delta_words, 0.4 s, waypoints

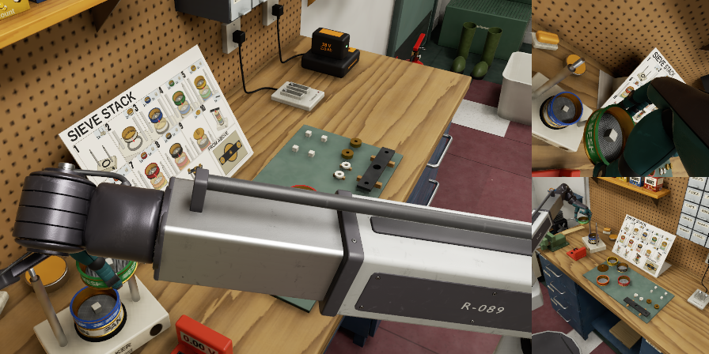R -221 539 473, 23 96 14, -50 0 87, 72, tips 16 2 122, 24 90 123, 6 89 123, -8 29 64, -17 31 56. Base. Camera 794, 0 64 77, 100 0 0

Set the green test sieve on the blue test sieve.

R left 58 up 12 away 41 ccw 12 close 15t501521499i499488501m500492499r500500499l500500501
